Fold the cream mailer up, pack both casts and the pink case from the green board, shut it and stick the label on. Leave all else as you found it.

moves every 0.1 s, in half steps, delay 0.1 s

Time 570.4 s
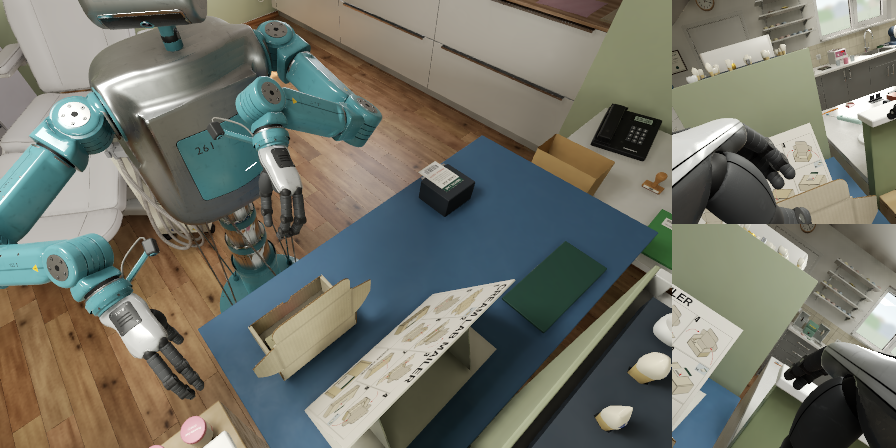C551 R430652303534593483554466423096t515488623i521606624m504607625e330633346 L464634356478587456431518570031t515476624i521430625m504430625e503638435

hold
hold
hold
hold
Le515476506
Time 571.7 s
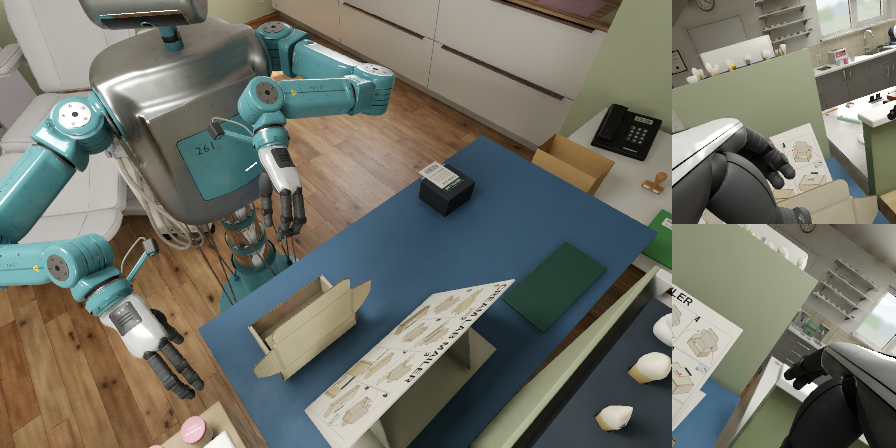C551 R429652303534593483554466423096t515488623i521606624m504607625e330633346 L464634356478587456431518570031t515476624i521430625m504430625e510620440

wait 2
Re496494500
Re494478499
Re492468497
Re494466497
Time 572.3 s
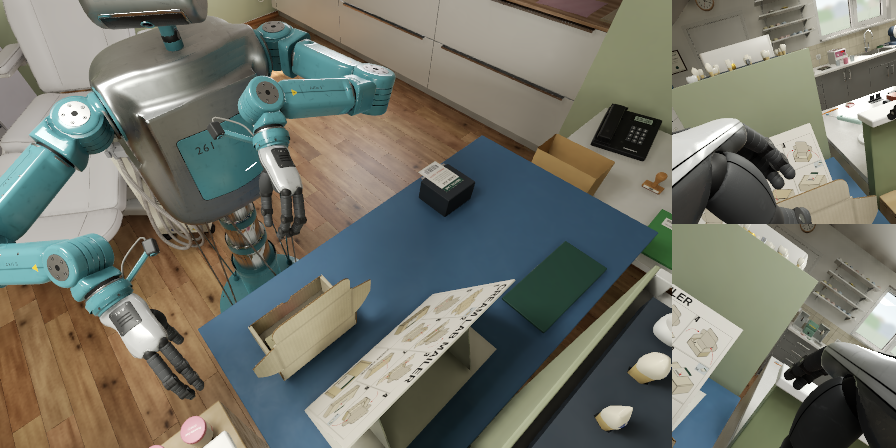C551 R429652303534593483554466423096t515488623i521606624m504607625e329630346 L464634356478587456431518570031t515476624i521430625m504430625e510621440

Re492470499
Re496468498
Re496470498
hold
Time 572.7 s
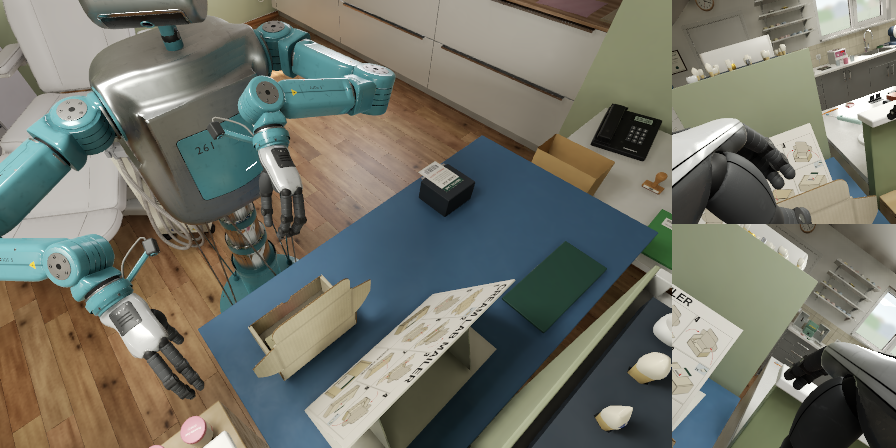C551 R429652303534593483554466423096t515488623i521606624m504607625e328623345 L464634356478587456431518570031t515476624i521430625m504430625e510621440

hold
hold
hold
R505534528506498497500t500506501i500495501m500498500 L495538523
R508566553511498495500t500514502i500488502m500492500 L491576543
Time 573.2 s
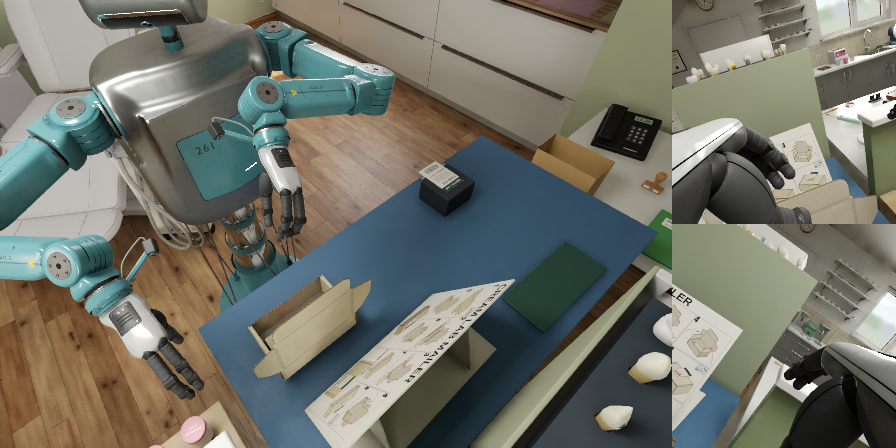C551 R429652303534592483554466423096t515488623i521606624m504606625e328623346 L464634356478587456431519570031t515476624i521430625m504430625e511622441

R512582567515498492500t500518501i500484501m500488500 L488594556
R512580565515498492500t500515500i500486500m500488500e495522505 L488592556e516550534
R510580551517498492500t500513500i500489500m500488500 L490592552
R509574529521496489500t500513500i500488500m500488500 L494588549
